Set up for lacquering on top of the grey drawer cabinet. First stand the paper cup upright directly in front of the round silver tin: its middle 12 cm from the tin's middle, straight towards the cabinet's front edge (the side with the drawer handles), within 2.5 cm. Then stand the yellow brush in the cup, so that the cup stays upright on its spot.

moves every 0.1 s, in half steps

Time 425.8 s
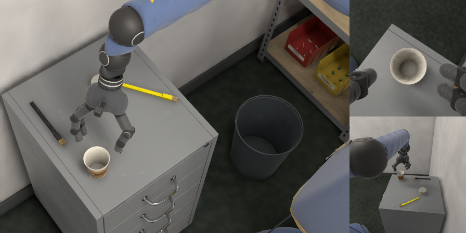C560 R480847429486591461406501535085t500445676i515553678m485553678e586750516

R499510494
hold
hold
R502498499
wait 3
R501496497
hold
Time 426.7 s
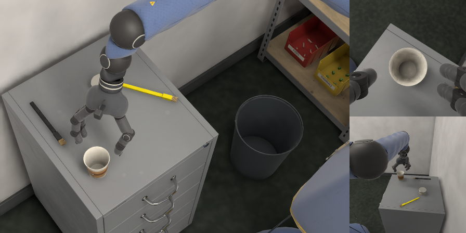C560 R480848428485591460407500536085t500445676i515553678m485553678e586751517

hold
hold
R500516491t500503500i500498500m500498500
R499536487
R497552484t500502500
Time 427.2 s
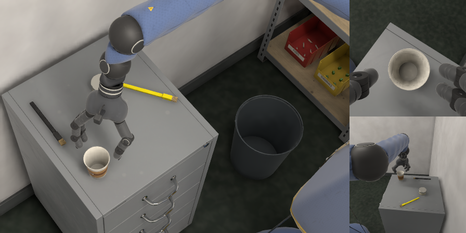C560 R480852427485591460407500536082t500447676i515552678m485552678e585754516

R494556483t500499500e488532483
R496556482t500499500
R496550482t500504500i500496500m500496500
R499540487t500505500i500495500m500495500
R498526490t500505499i500495499m500495499
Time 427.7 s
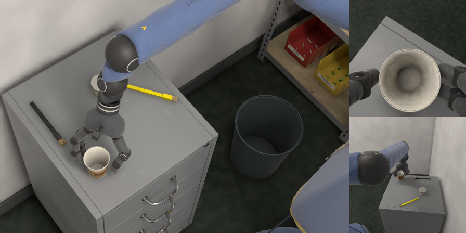C560 R478867423485591460407501536074t500451676i515548678m485548678e582763512

R499512494t500505495i500495496m500495496
Rt500502498i500498499m500498499
Rt500502501i500498499m500498499
Rt500502497i500497495m500497495
Rt500504493i500495493m500495493
Rt500503493i500496493m500496493
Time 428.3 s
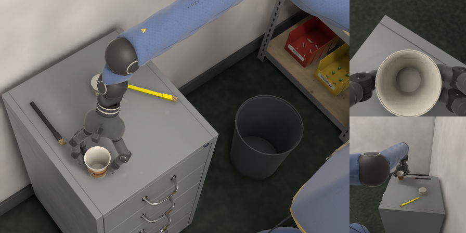C560 R478868422485591460407500536063t500456672i515542673m485542673e582764511

Rt500504493i500496493m500496493
Rt500502501i500500501m500501501
Rt500501503m500501503
Rt500501503i500498501m500499501
Rt500502499i500497498
